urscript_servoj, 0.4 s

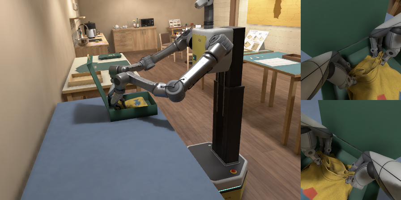R joints 54 29 -49 81 61 -79 51, 689 -79 46, -47 22 -85, 88 13 -45, 0, tips 17 38 135, 25 54 136, 6 56 137, -11 53 131. L joints 51 21 -42 80 51 -85 55, 686 34 47, -45 -26 -85, -89 7 45, 3, tips 16 -36 136, 25 -53 135, 7 -55 136, -12 -53 132. Torso joints 732. Base. Camera 806 1484 649, -20 -91 -36, -97 24 -7
servoj([0.9411, 0.5123, -0.8616, 1.4179, 1.0722, -1.3855, 0.8943]) # right
rq_move(254) # right
set_thumb([0.017, 0.038, 0.135]) # right
set_index([0.025, 0.054, 0.136]) # right
set_middle([0.006, 0.056, 0.137]) # right
set_ring([-0.011, 0.053, 0.131]) # right
servoj([0.8908, 0.3621, -0.7386, 1.4029, 0.8929, -1.4869, 0.9589]) # left
rq_move(249) # left
set_thumb([0.016, -0.036, 0.136]) # left
set_index([0.025, -0.053, 0.135]) # left
set_middle([0.007, -0.055, 0.136]) # left
set_ring([-0.012, -0.053, 0.132]) # left
set_torso([0.732])
set_base([0.000, 0.000, 0.0000])

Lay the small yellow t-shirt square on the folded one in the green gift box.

servoj([0.9377, 0.5207, -0.8598, 1.4436, 1.0485, -1.3730, 0.9039]) # right
rq_move(176) # right
set_thumb([0.015, 0.026, 0.134]) # right
set_index([0.025, 0.077, 0.135]) # right
set_middle([0.007, 0.074, 0.135]) # right
set_ring([-0.011, 0.071, 0.131]) # right
servoj([0.8847, 0.3710, -0.7404, 1.4267, 0.8712, -1.4738, 0.9581]) # left
rq_move(177) # left
set_thumb([0.014, -0.027, 0.134]) # left
set_index([0.024, -0.077, 0.134]) # left
set_middle([0.006, -0.076, 0.135]) # left
set_ring([-0.011, -0.071, 0.131]) # left
set_base([0.000, 0.000, -0.0001])
